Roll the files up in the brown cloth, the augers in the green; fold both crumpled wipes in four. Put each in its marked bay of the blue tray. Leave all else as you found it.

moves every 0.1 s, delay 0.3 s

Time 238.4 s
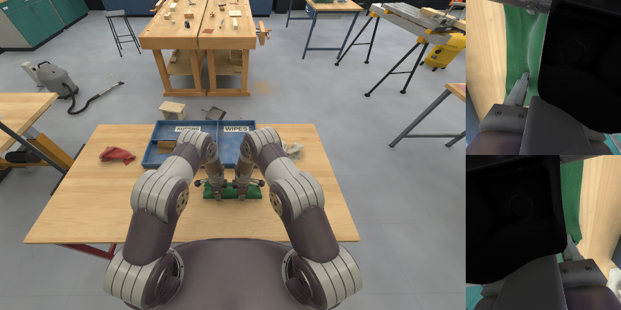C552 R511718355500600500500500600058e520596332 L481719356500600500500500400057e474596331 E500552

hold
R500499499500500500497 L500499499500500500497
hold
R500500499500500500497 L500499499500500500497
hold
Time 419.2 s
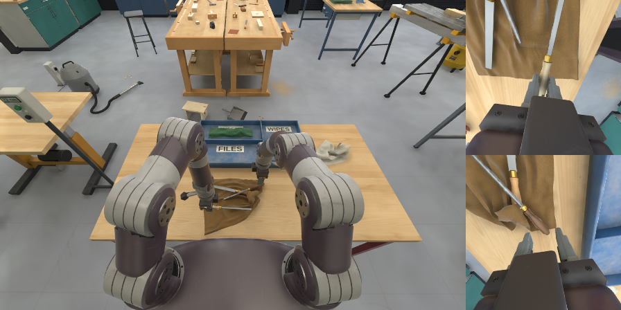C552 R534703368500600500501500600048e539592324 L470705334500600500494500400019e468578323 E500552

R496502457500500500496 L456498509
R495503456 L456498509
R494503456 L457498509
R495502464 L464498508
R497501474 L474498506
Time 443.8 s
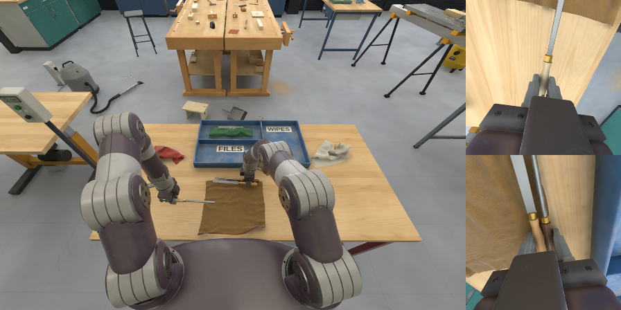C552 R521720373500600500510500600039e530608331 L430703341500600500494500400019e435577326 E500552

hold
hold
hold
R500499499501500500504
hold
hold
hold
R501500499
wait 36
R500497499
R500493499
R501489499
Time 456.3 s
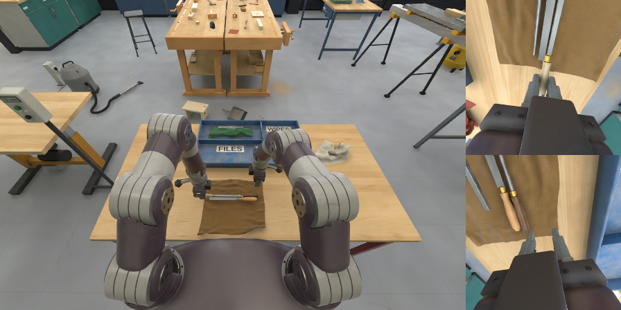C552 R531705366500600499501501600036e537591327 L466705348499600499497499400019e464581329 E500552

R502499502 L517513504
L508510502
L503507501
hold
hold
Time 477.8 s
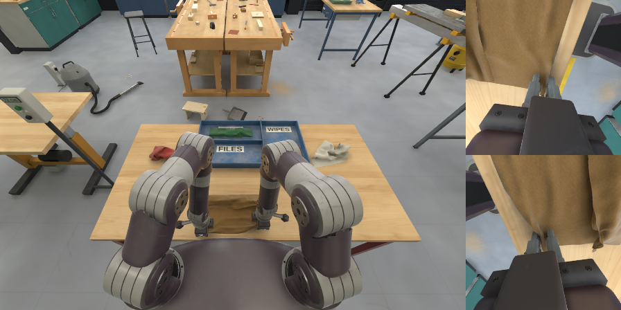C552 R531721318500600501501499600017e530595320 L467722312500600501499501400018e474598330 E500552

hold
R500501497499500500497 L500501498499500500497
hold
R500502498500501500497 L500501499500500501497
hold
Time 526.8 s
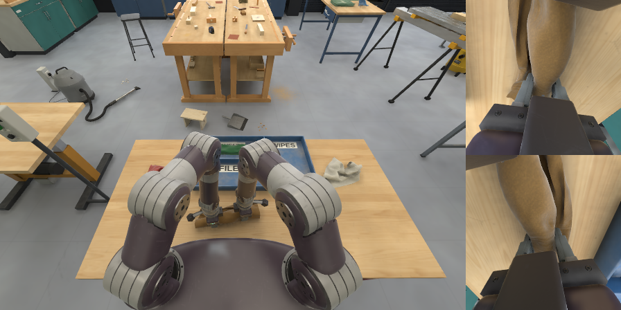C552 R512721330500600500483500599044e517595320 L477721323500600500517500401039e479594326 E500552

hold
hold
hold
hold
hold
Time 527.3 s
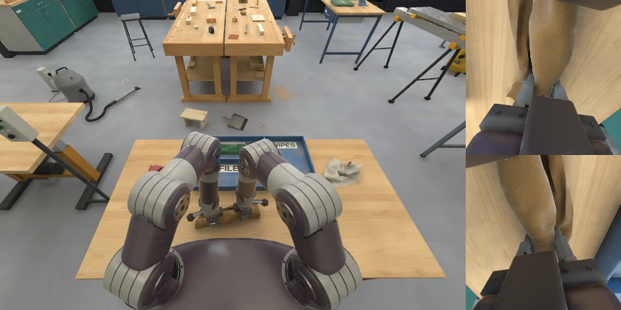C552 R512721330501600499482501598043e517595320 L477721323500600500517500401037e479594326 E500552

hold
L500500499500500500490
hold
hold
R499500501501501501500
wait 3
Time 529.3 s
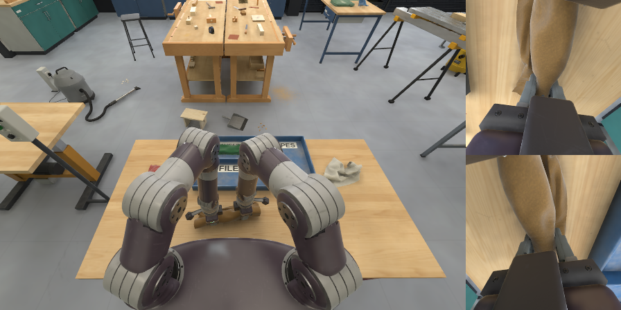C552 R512716329500600500482500598043e517590320 L477716322500600500517500402029e479589325 E500552

hold
hold
hold
R499493502 L500494501500501500500
R500487503501502500500 L500487503500502500500
R500480504500503500500 L501480504500502500500
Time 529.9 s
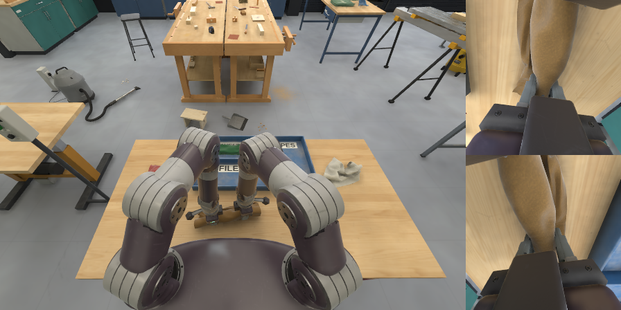C552 R513716329500600500482500598043e517590321 L477716322500600500517500402029e479589325 E500552

R500475505500503500500 L501476506500503500500
R501474510501503500500 L501476512500503500500
R502477515501504500500 L502478517500503500500
R503482523500505500500e508487508 L503483526500505500500e496490498
R504487529500506500500 L504488533500506500500
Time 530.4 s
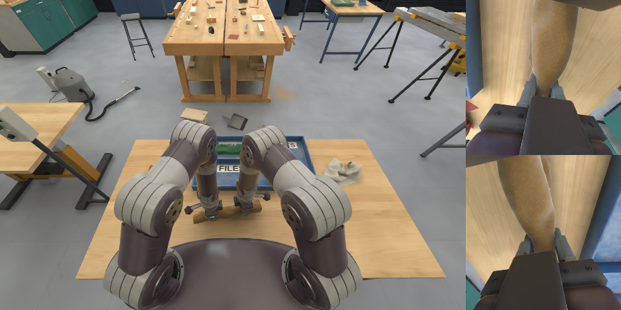C552 R513707332500600500485500599043e518583319 L477707326500600500514500401029e477581323 E500552

R504489532501507500500 L504490537500505500500
R504490532501506500500 L505491536500505500500
R504493534501505501500 L505494537500505500500
R503497536501505501500 L505498538500505500500
R503499537501505500500 L505500540500504500500
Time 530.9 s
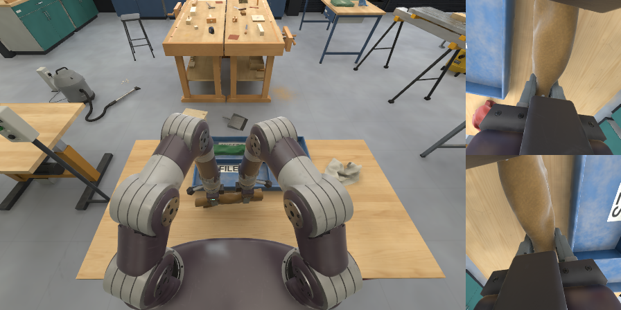C552 R515701345501600500493500600043e523578321 L478700342500600500507500400029e473576323 E500552

R503500537501505500500 L504502540500504499500
R502504534501504500500 L504505536
R502508531501503500500 L503509531501502500500
R501512529 L502514528501502500500
R501515527 L502516526
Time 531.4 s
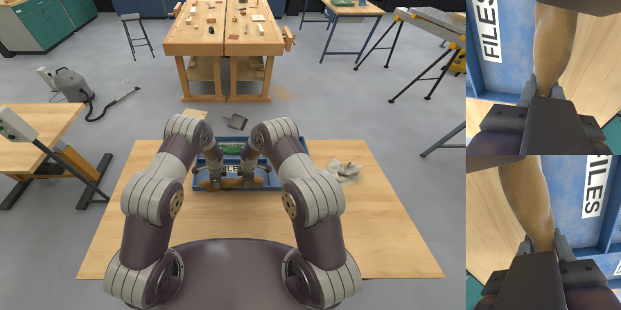C552 R517700364500600499500501600043e526583328 L480700363500600500500500400029e472581329 E500552

R500516523 L501517521
R500515518 L501517517
R500514516 L501516515
R500514516 L501515515
R500513515 L501514514
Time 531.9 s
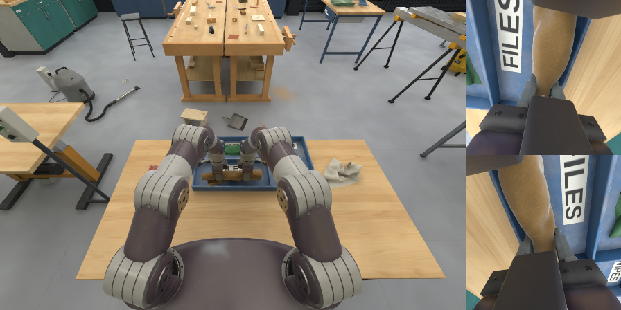C552 R518709377500600499501501600043e528597334 L481708377500600500498500400029e471595334 E500552

R499512514 L501513512
R499509511 L500511510
R500507509 L500509508
R500505507 L501506506
R500504504 L501505503
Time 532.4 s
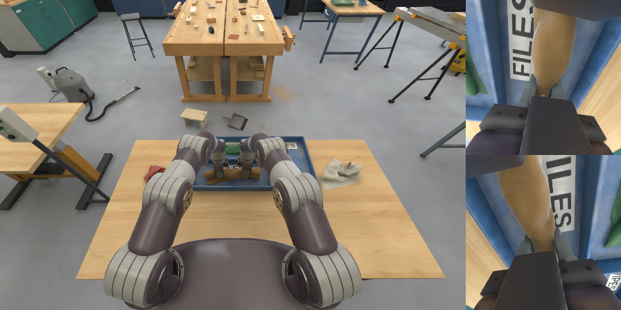C552 R518717386500600499501501600043e529610336 L481716386500600500498500400029e471608337 E500552

hold
R500502500
L500500499
hold
hold
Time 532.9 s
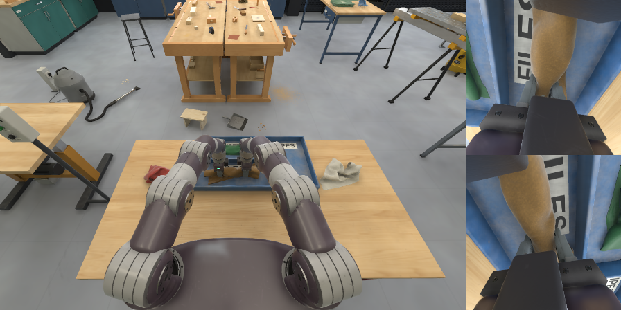C552 R518719389501600500501500600043e529616338 L481719389500600500498500400029e471615339 E500552

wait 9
R500497498 L501495498
R500491498 L501489497
R501483497 L500482496
R500476494 L500477494
R500473487 L500475486
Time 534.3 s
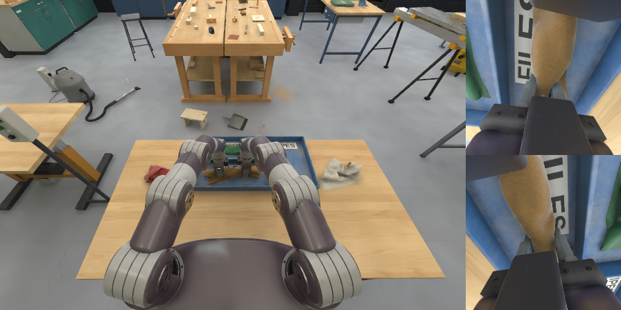C552 R518718389500600500501500600043e529616337 L481718389500600500498500400029e471614338 E500552

R500474479 L500475478
R500475475 L500475474
R500476472 L500477471
R500484466 L500485465
R500492461 L499494460
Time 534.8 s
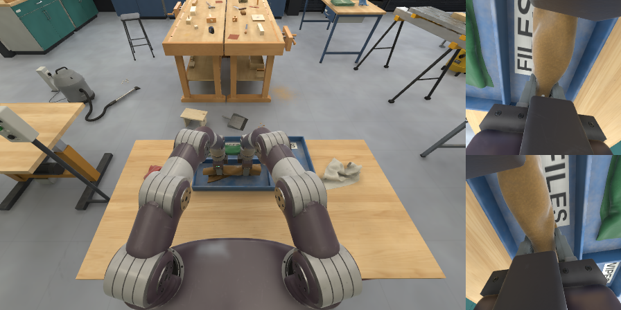C552 R518708384500600500501500600043e529601335 L481707384500600501498501400029e471599336 E500552

R500497458 L499499457
R500499457 L499500457
R500502458 L499503457
R501505460 L499506459
R501510463 L500511462
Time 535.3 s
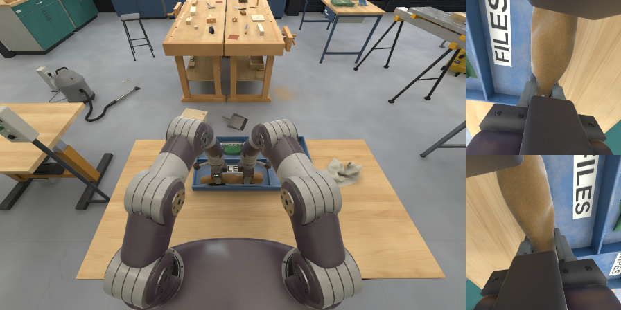C552 R517701366500600500501500600043e527586329 L481701366500600501498501400029e472584330 E500552

R501514465 L500515464
R501515466 L499517466
R500515467 L499517468
R500516471 L499517470
R500516474 L499517473
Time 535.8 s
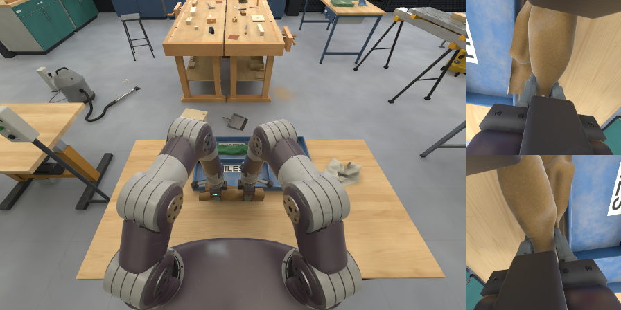C552 R517706346500600500501500600043e524583324 L481706345500600501498501400029e475581325 E500552

R501516475 L500517475
R501515476 L500516477
R501513480 L499514480
R500510485 L499512484
R500507489 L500509489
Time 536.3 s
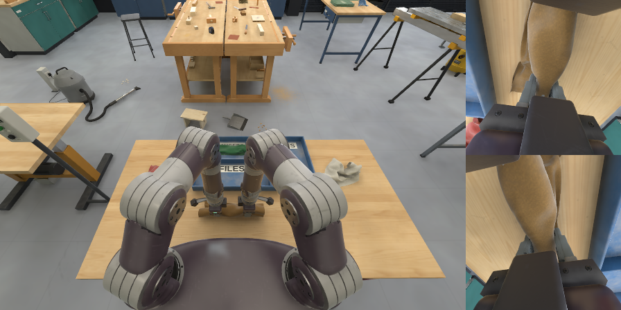C552 R517715331500600500501500600043e521589322 L481715331500600501498501400029e479588324 E500552

R501504493 L500506493
R501502496
R501502497
hold
hold
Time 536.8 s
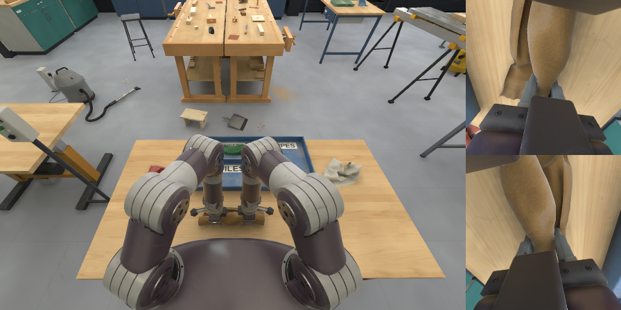C552 R517720324501600500501500600043e518594321 L481721324501600500498500400027e481594323 E500552

L500501499500500501500
hold
hold
R501502497499502500511 L501500500499500500517
hold
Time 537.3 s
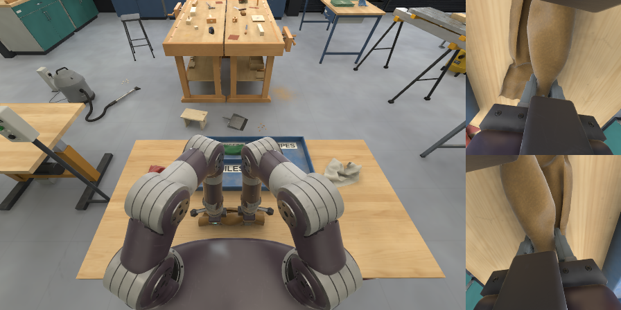C552 R517721324500600501501499600043e518594321 L481721323501600500498500400027e482594323 E500552

hold
hold
R502501497500500500500 L500500500
hold
hold
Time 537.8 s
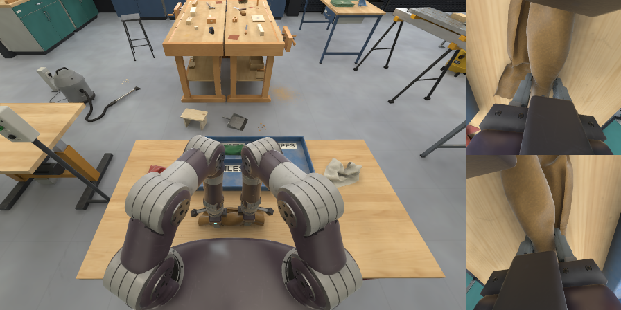C552 R517721324500600500502500600042e518594321 L481721323500600500498500400045e482594323 E500552

hold
hold
hold
hold
hold
hold
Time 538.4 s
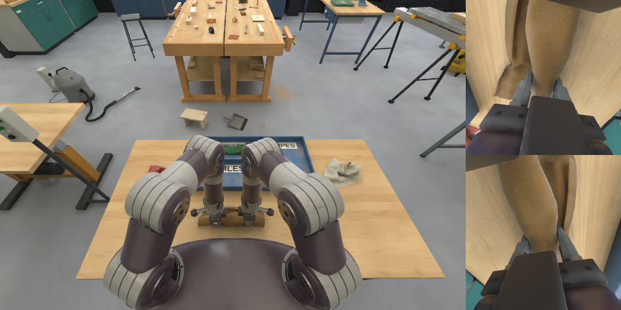C552 R517721324500600500502500600054e518594321 L481721323500600500498500400044e482594323 E500552

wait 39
R500500499500500500518 L500499499500500500518
hold
hold
hold
hold
hold
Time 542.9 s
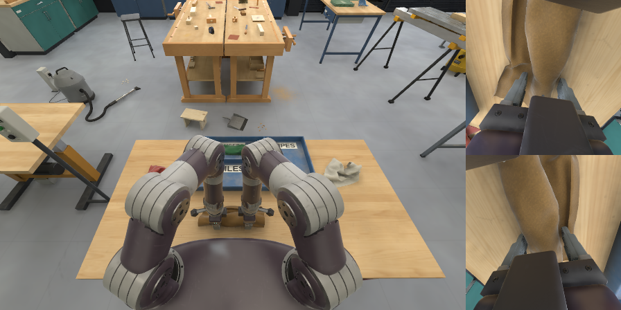C552 R517721324500600500502500600072e518595321 L481721323500600500498500400062e482594323 E500552

R500499499500500500516
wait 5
R500495500 L500496499501500500526
R500491500 L500491499
R500487499 L500486499
R500484499500499500500 L500484499500499500500
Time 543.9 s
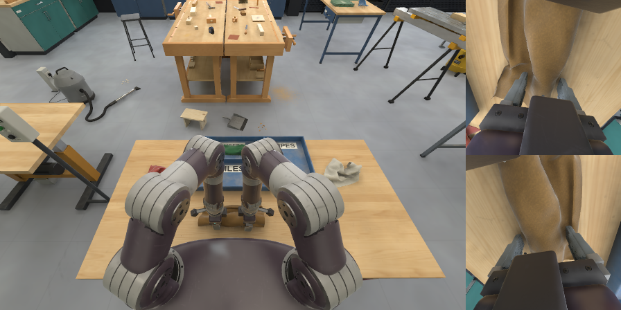C552 R517721324500600500502500600088e518595321 L481721323500600500498500400062e482594323 E500552

R500482499 L500482499
R503482499500499500500 L498483500
R515488500 L488488501
R529494501 L475493502499499500500
R539497501 L466497503
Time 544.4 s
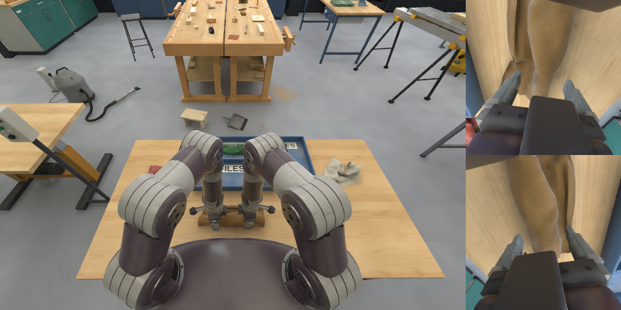C552 R517714324500600500501500600088e519588319 L481714323500600501499501400088e481587321 E500552

R543499502 L463498503
R545500501 L462499503
R544499501 L463499503
R536499501 L469499502
R525500500 L478499501
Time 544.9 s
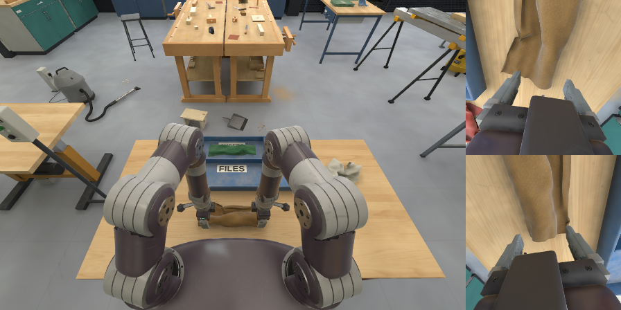C552 R533711324499600500501500600088e534584321 L467710325501600499500499400088e467583324 E500552

R513500500 L488499500
hold
R501499500
hold
hold
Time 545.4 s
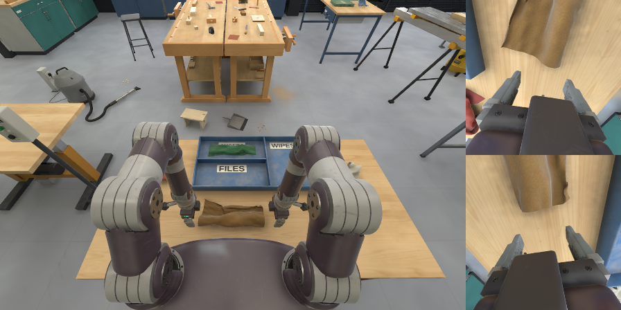C552 R549711325499600500501500600088e549584323 L453710326500600500500500400088e453583325 E500552

Re498500507
hold
hold
R489500503500500500460 L509500498501500500478
R478501507500500500460 L519500497
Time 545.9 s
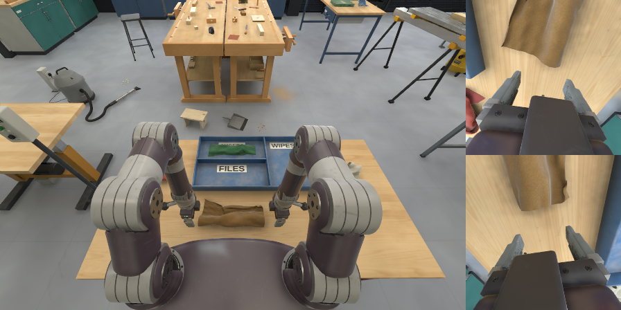C552 R549711325500600500501500600088e549584323 L453710326500600500500500400088e454583326 E500552

R466501512500500500460 L530501495
R457501516500500500481 L538501494
R453502517 L542501493
R454502517 L541501493
R462501514 L533501495
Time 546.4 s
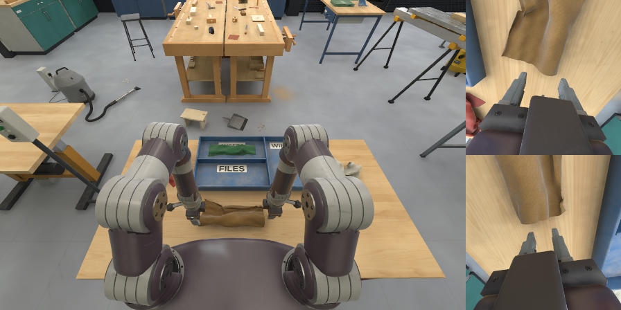C552 R543711327500600500501500600035e541585324 L459710326500600501500501400066e462583325 E500552

R472500510 L524500497500501499500
R484500505 L513500498
R495499501501500500500e488497522
hold
hold
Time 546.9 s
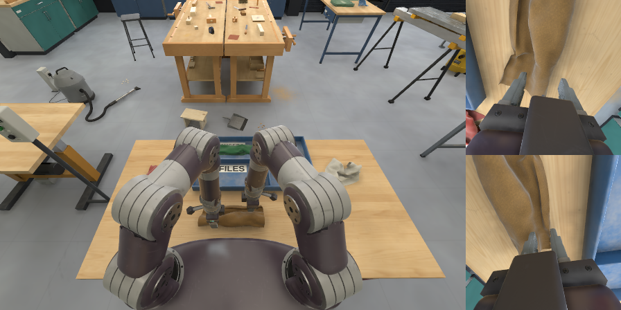C552 R520712337500600500501500600029e524587324 L480711323500600501499501400066e480584320 E500552

L500500499
hold
R500499498
hold
hold
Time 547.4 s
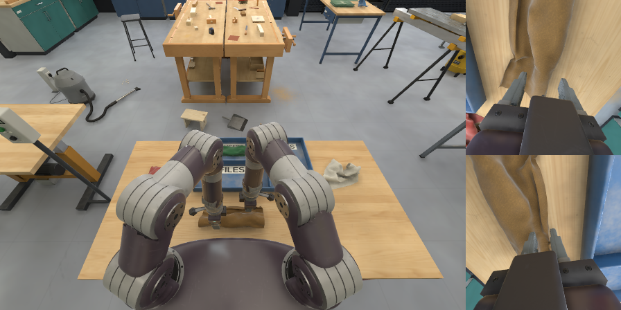C552 R519715337500600500501500600029e521589329 L481714322500600500499500400066e481587320 E500552

hold
hold
R500504500500500500500 L500505500
R500510500 L500512501
R500516501 L500517501
